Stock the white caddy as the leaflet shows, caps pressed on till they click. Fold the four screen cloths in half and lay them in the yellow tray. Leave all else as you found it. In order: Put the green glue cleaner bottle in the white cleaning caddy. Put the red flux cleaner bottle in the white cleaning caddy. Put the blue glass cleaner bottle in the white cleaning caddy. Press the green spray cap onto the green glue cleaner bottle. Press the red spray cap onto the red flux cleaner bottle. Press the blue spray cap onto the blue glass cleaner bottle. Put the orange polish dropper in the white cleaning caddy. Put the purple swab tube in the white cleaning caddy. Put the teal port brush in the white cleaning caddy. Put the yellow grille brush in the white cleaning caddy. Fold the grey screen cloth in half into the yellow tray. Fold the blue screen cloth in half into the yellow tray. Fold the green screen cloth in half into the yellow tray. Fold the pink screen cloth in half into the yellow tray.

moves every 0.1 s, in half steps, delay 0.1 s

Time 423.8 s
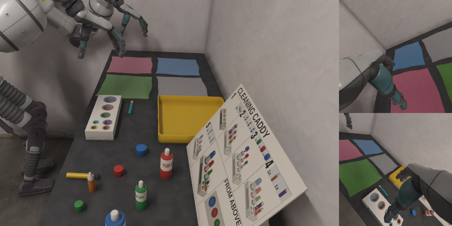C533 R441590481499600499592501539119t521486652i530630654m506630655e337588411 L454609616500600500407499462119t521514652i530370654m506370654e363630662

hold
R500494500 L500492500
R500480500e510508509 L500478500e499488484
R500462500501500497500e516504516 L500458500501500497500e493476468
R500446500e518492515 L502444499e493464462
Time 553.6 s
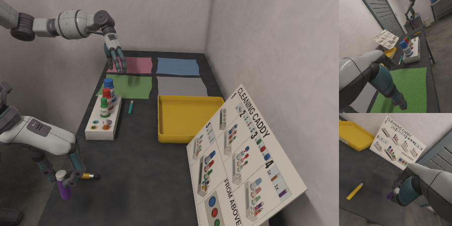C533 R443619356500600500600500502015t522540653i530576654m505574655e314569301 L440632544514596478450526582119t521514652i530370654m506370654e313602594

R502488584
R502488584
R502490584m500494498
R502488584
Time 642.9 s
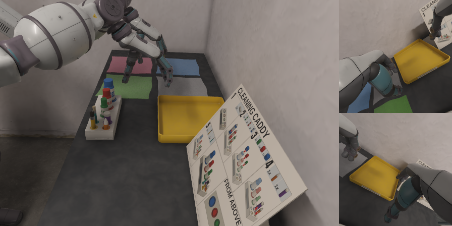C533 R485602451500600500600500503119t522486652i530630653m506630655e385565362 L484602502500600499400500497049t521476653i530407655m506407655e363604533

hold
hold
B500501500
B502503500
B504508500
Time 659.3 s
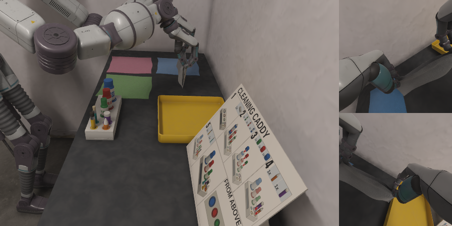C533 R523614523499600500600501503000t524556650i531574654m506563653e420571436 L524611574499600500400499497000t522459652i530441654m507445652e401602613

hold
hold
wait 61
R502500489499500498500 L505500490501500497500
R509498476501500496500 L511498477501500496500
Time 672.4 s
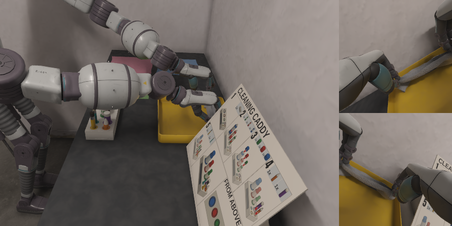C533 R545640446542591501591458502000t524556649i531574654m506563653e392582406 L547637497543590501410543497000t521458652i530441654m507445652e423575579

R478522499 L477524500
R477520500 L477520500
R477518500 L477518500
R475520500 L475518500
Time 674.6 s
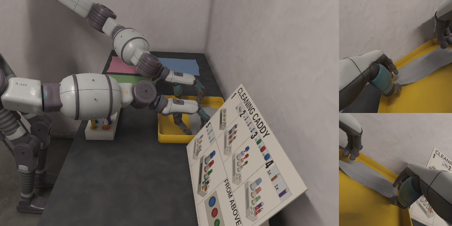C533 R531648445542591501591458502037t521529653i530587655m506586655e380588401 L533645496542591501410542498038t521471653i530413655m506414655e419583588

R496494499 L494492500t500499500i500501500
R494490500 L494490500
R494482500 L496482499
R496474499e497484486 L496472499
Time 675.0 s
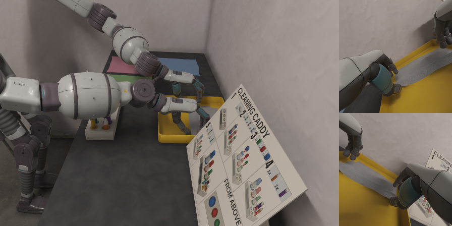C533 R530646445542591501591458502038t522529653i530587655m506587655e379588400 L532644496542591501409542498037t521471653i530413655m506413655e419583589

R496464501e499478484 L496462499
R496458499e498476482 L496458499
R494454500e498478482 L496454499
R494458500e498480482 L496458499
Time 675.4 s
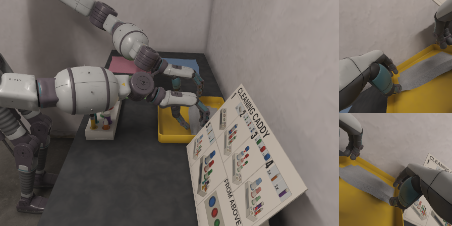C533 R529638445542591501591458502038t522529653i530587655m506587655e379583396 L531635496543590501410543498037t521471653i530414655m506413655e420580592

R496472501e500486487 L498474501
Re501494496 L500490500
hold
hold
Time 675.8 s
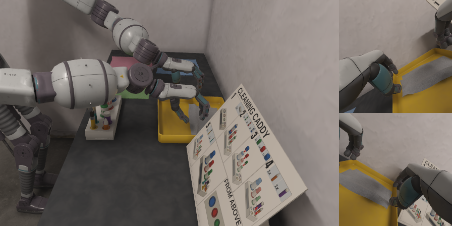C533 R528633445542591501591458502038t522529653i530587655m506587655e379581394 L530631496542591501409542498037t521471653i530414655m506413655e421579593

R502498499
hold
hold
hold
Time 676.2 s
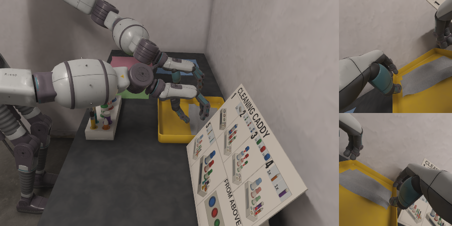C533 R529633445542591501591458502038t522529653i530587655m506587655e379581395 L531630496542591501409542498037t521471653i530414655m506413655e421579593

L506506500499500503500
L516510499499500504500
L525514500500500506500
L531518498499500509500
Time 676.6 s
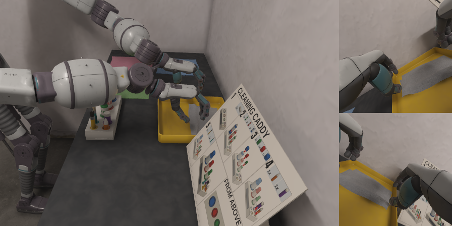C533 R529633445542591501591458502038t522529653i530587655m506587655e379581395 L533632496540591501409540498037t521471653i530414655m506413655e422578590

L534520501499500511500e508482468
L534520499499500511500e509480465
L534518499499500511500
L531524498498500511500
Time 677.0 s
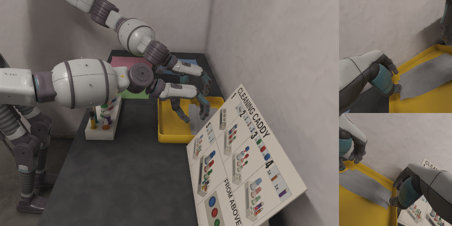C533 R529633445542591501591458502038t522529653i530587655m506587655e379581395 L540636496533594501406533497037t521471653i530414655m506413655e423575583

R500500500 L529522498499500509500e508480463
L525524500500500506500e511474464
L519526500e507482470
L513524500499500503500e500496475
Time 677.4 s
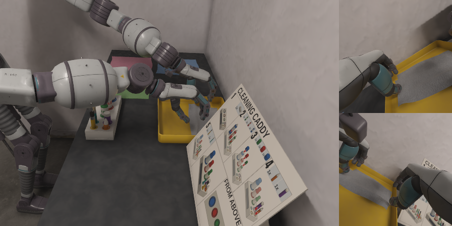C533 R529633445542591501591458502038t522529653i530587655m506587655e379581395 L545641496527596501404527497037t521471653i530414655m506413655e425571576

L509518501
L506512500
L503508501
hold
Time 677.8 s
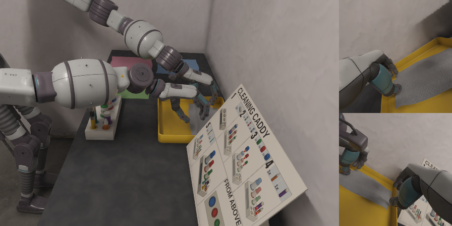C533 R529633445542591501591458502038t522529653i530587655m506587655e379581395 L547645496526597500403526497037t521471653i530414655m506413655e424571571

hold
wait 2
L500502500
hold
L500502500
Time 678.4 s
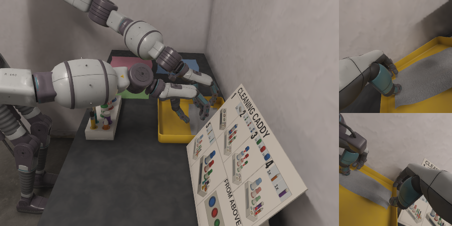C533 R529633445542591501591458502038t522529653i530587655m506587655e379581395 L547646496526597500404526497037t521471653i530414655m506413655e424571571

L500502500
hold
L500502500
L500502500
hold
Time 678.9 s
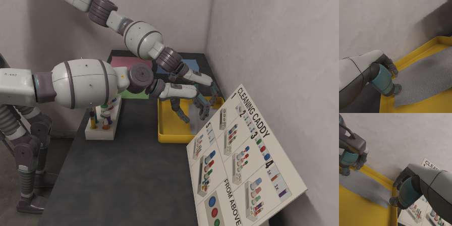C533 R529633445542591501591458502038t522529653i530587655m506587655e379581395 L547646496526597500404526497037t521471653i530414655m506413655e424571571

L500502500
L500502500
hold
hold
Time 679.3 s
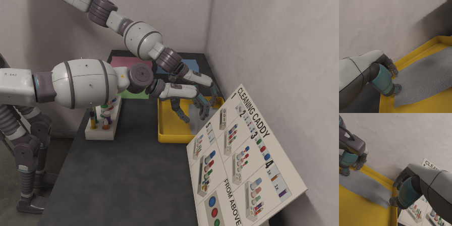C533 R529633445542591501591458502038t522529653i530587655m506587655e379581395 L547646496526597500404526497037t521471653i530414655m506413655e424572571

hold
L500502500
hold
L500504500
hold
L500504500
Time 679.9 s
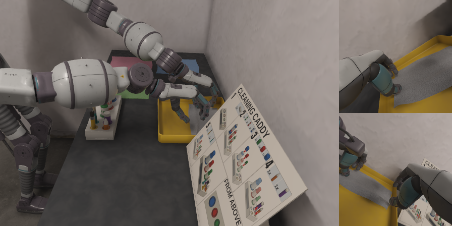C533 R529633445542591501591458502038t522529653i530587655m506587655e379581395 L547647496526597500404526497037t521471653i530414655m506413655e424572571

hold
L500504500
L500500500t500501500
hold
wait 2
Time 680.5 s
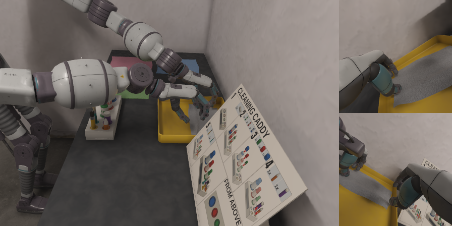C533 R528633445542591501591458502038t522529653i530587655m506587655e379581395 L547647496526597500403526497037t521471653i530414655m506413655e424572571

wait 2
L497500499
L494502500
L492502503
L492502503t500501501
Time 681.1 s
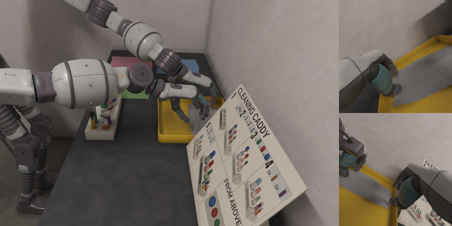C533 R529633445542591501591458502038t522529653i530587655m506587655e379581395 L546647496526597500404526497037t521470653i530414655m506413655e424572572

L492502503
L492502503
L492502503
L492502503
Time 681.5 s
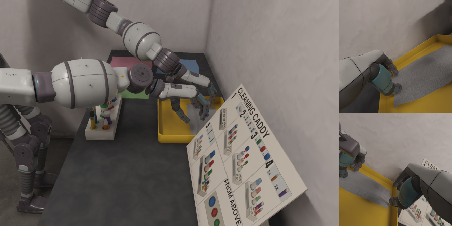C533 R528633445542591501591458502038t522529653i530587655m506587655e379581395 L544647496526597500404526497036t522469654i530414655m506413655e424573574

L492502503t500503500
L492502503
L492502503t499504500
L492502503
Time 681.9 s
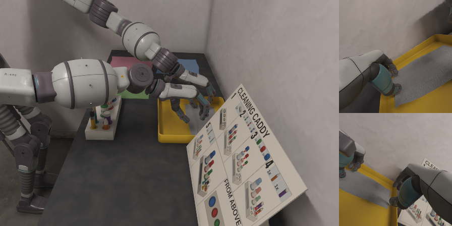C533 R528633445542591501591458502038t522529653i530587655m506587655e379581395 L542647497526597500404526497036t522470653i530414655m506413655e423574577

L491502503
L491502503t500503500
L492502503
hold
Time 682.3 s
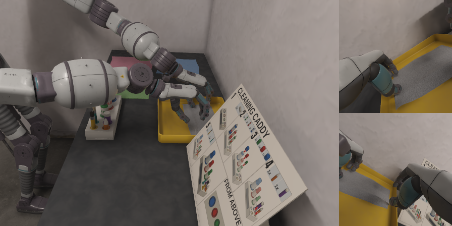C533 R528633445542591501591458502038t522529653i530587655m506587655e379581395 L541647497526597500404526497038t521472653i530414655m506413655e423575579

hold
hold
R500496500 L500492500t500501501
R501492502501500502500 L500482500
R501484504499500504500 L500468500t500499500
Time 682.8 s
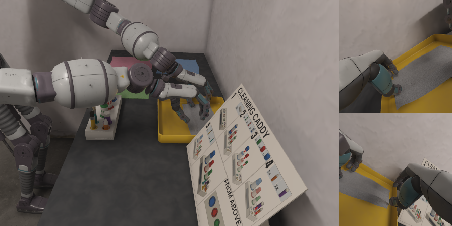C533 R529632445542591501591458502038t522529653i530587655m506587655e379581394 L540646497526597500404526497039t521473654i530414655m506413655e424574580

R499482504500500506500 L500460500
R498482505500500506500 L499458503501500502500
R499482504499500504500 L497458503t500499500
R501482504499500504500 L495458504501500504500e510478518
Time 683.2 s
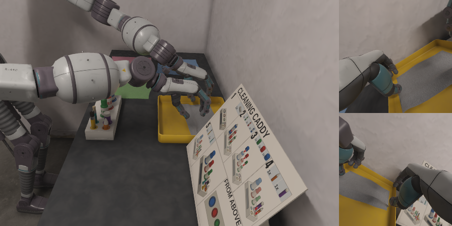C533 R528628446538592501592462502038t522529653i530587655m506587655e381578394 L540637498526597500403526497038t521472653i530414655m506413655e425572584

R499482504500500506500 L494462506500500506500e511476519
R499480504500500506500 L493460509501500508500
R499480504 L491462510501500508500
R499484504499498504500 L492464507500500506500
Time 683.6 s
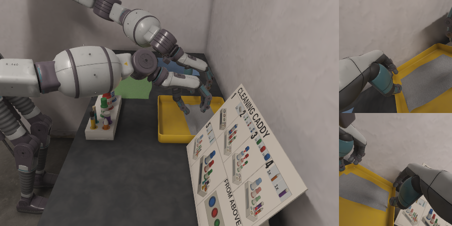C533 R528625447535594501594465502038t522529653i530587655m506587655e383575393 L538630499522598501402522497037t521471653i530414655m506413655e427568587

R501486502 L494472508500500506500
R503490501501500504500 L496478506499500504500
R501494502 L497484503499500504500
L498492501
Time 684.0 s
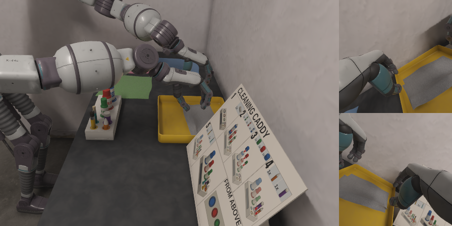C533 R528622448533594501594467503038t522529653i530587655m506587655e384573393 L537624501518598501402518497037t521471653i530414655m506413655e428566590

hold
hold
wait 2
L501500502
L499498504
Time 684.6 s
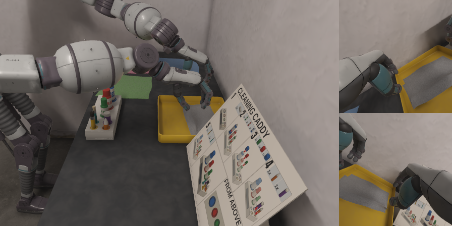C533 R528622448533595501594467503038t522529653i530587655m506587655e384573393 L537623501517599501402517497037t521471653i530414655m506413655e428565590

L501496508499500503500
L501494515497502503500e495512510
L504494524498502505500e490522514
L503494533498502505500e489528517
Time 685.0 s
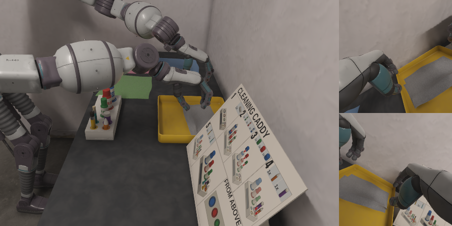C533 R528622448533594501594467503038t522529653i530587655m506587655e384573393 L537622504515599499401515498037t521471653i530414655m506413655e427567592

L505490539498502505500e486528520
L506488547498502505500e484530522
L508488559496502508500e481534526
L508490573496502508500e478538529
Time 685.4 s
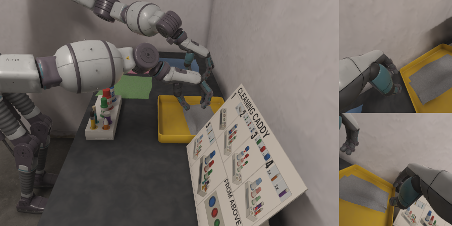C533 R528622448533594501594467503038t522529653i530587655m506587655e384573393 L538620511511599497401511499037t521471653i530414655m506413655e424572596

L510488585498502505500e475540532
L511488598498502505500e473540533
L509494613498502507500e470542536
L509494624498502505500e468542536
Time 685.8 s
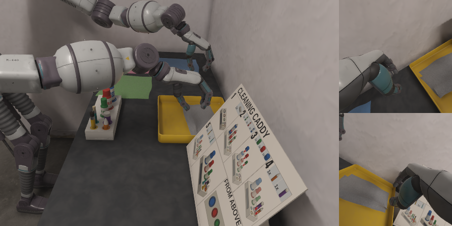C533 R528622448533595501594467503038t522529653i530587655m506587655e384573393 L540618531506600495400506500037t521471653i530414655m506413655e419580602

L505498636499500504500e465542540
L498504649499500504500e461542541
L494506654e459542540
L488506663501498502500e458538538
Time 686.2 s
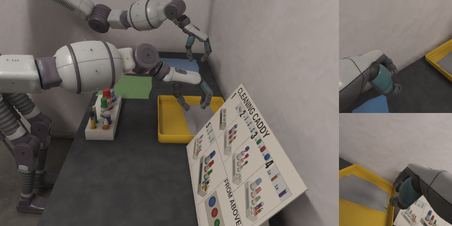C533 R528622448533594501594467503038t522529653i530587655m506587655e384573393 L540617564503600493400503502037t521471653i530414655m506413655e409591613

L480510663503498503500e458536538
L474512663505498502500e460534537
L468516659505498502500e459532535
L465514656505496502500e461528533
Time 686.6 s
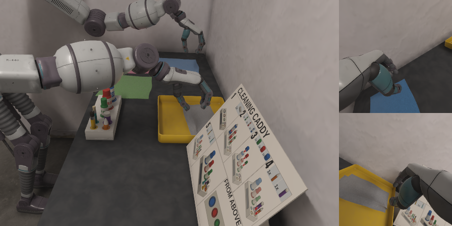C533 R528622448533595501594467503038t522529653i530587655m506587655e384573393 L536619595502600494400502501037t521471653i530414655m506413655e403597619

L461514645e462524530
L459514633505498502500e466522529
L459512620507498502500e469518526
L462512604e471514521
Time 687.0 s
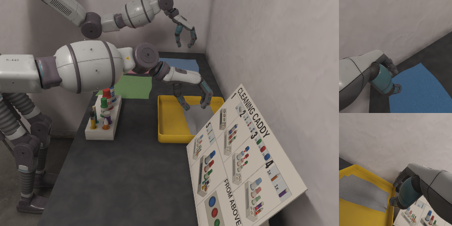C533 R528622448533595501594467503038t522529653i530587655m506587655e384573393 L526623628501600497400501499037t521471653i530414655m506413655e392604628

L465508588504498501500e476510517
L471506569505498502500e482508515
L477508550e487508511
L485504531503498501500e492504507
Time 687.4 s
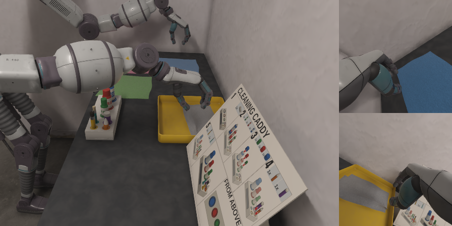C533 R528622448533595501595467503038t522529653i530587655m506587655e384573393 L520624644500600499400500498037t521471653i530414655m506413655e388606631

L494500513e496500501
R500500500
L500502500
hold
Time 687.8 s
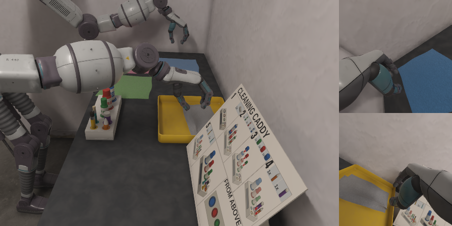C533 R528622448533595501594467503038t522529653i530587655m506587655e384573393 L519624646500600500400500497037t521471653i530414655m506413655e387606631

hold
R499500511 L500502500
R497500528499500503500 L500504500
R497500552499500504500 L500508500
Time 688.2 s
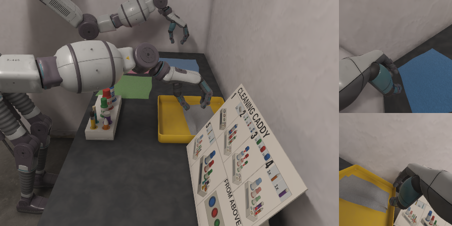C533 R528622451532595501595468503038t522529653i530587655m506587655e385574394 L519625646500600500400500497037t521471653i530414655m506413655e387606631

R499500570499500504500e526512527 L500510500
R498502581499500504500e533514533 L500514500
R496500582499500504500e532516538 L500514500
R496500582500500506500e531516540 L502512499
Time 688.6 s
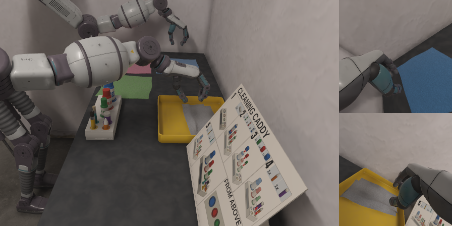C533 R527622466529596501596471503038t522529653i530587655m506587655e391577401 L519627646500600500400500497037t521471653i530414655m506413655e387607631

R496500580500500506500e533514541 L502510499500502500500
R496502580500500506500e534516543 L499514498
R498500579499502504500e533516546 L500512500
R496500582499502504500e533512548 L500512500
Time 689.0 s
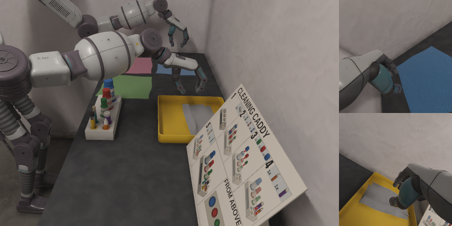C533 R526623483525597501597475502038t522529653i530587655m506587655e397580410 L519630646500600500400500498037t521471653i530414655m506413655e386607630

R496500582500500506500 L500510500
R496502580500500506500 L499514498
R498500579499500504500 L501512497
R496502582499500504500 L502512499
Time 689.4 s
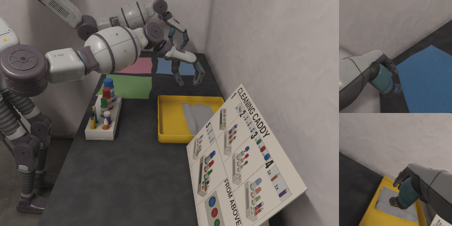C533 R525623501521598501598479502038t522529653i530587655m506587655e404583421 L519632646500600500400500498037t521471653i530414655m506413655e386608630

R496502582498500507500 L500512500
R496502580e532502557 L500512500
R496500582499500504500e532500555 L500512500
R496500580500500506500 L500510500
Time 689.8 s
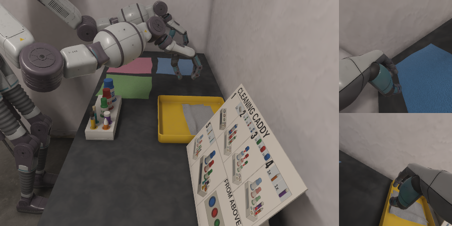C533 R525623516518598500598482502038t522529653i530587655m506587655e409584430 L519635646500600500400500498037t521471653i530414655m506413655e385608630

R496502580500500506500 L499514498
R498500581499500504500 L502512499
R498500581499500504500 L500512500
R496502580499500504500e524496564 L500512500
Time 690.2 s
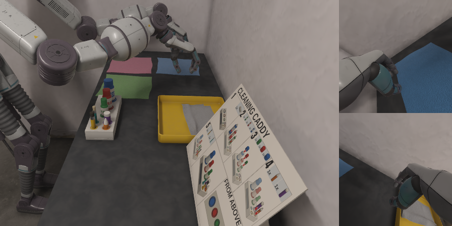C533 R524623533513599500599487502038t522529653i530587655m506587655e415585443 L519637645500600500400500498037t521471653i530414655m506413655e385609629

R496500580499500504500e524492564 L500512500
R496500580499500504500e521494567 L500512500501502502500
R496502582500500506500e520496569 L499514498
R496502582e518494570 L500512500
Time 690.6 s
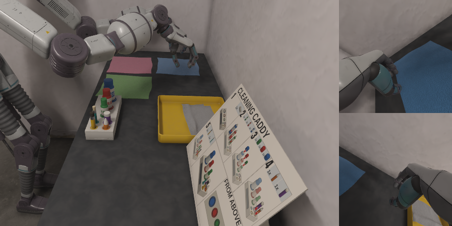C533 R523624552509600500600491502038t522529653i530587655m506587655e421584461 L519640645499600500400499499037t521471653i530414655m506413655e385609629

R496502580499500504500e516492571 L500512500
R497504577499500504500e512490572 L500510500
R496510575500500506500e510492571 L499512498
R497520571e506496566 L500514500
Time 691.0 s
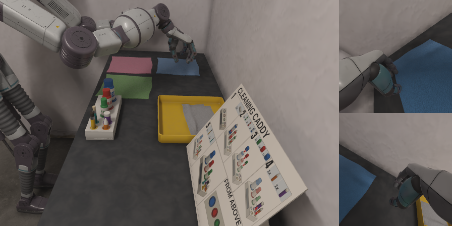C533 R522625567505600499600495502038t522529653i530587655m506587655e423583472 L519642645499600500400499499037t521471653i530414655m506413655e385609629

R498528566501500504500e503498563 L500514500
R497536560501500504500 L502512499
R496544556 L501510497
R494556551499500503500 L499512498
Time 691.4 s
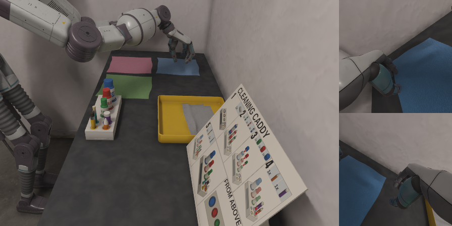C533 R521631580501600500600499502038t522529653i530587655m506587655e424582486 L520645645499600500400499499037t521471653i530414655m506413655e384610628

R495562548499500503500e493500553 L500512500
R498558543501500502500e500488544 L501510502
R498554537501500502500e505482534 L500510500
R497542528e505482528 L499508498
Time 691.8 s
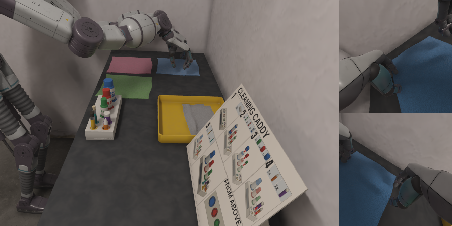C533 R520645591499600499600501502038t522529653i530587655m506587655e423580500 L520648645499600500400499499037t521471653i530414655m506413655e384610628

R498530520e503486522 L499506498
R500516513e502492512
L500502500
R497504499501500502500
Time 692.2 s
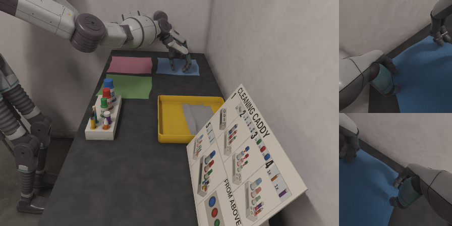C533 R520649594499600499600501501038t522529653i530587655m506587655e423578503 L519648645499600500400499499037t521471653i530414655m506413655e384610628

R500498500
hold
R500500500
hold
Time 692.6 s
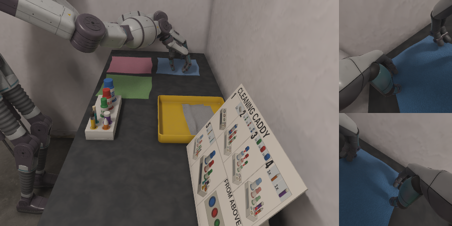C533 R520649594498600499600502502038t522529653i530587655m506587655e423578503 L520649645499600500400499499037t521471653i530414655m506413655e384611628

hold
R500502500 L500502500
R500506500 L500506500
R500508500 L500506500
R500506500 L500506500
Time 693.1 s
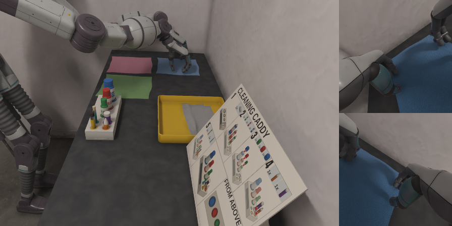C533 R520650594498600499600502501038t522529653i530587655m506587655e423578503 L520649645499600500400499499037t521471653i530414655m506413655e384611628

R500506500 L500504500
R500506500 L500506500
R500506500 L500506500
R500504500 L500506500
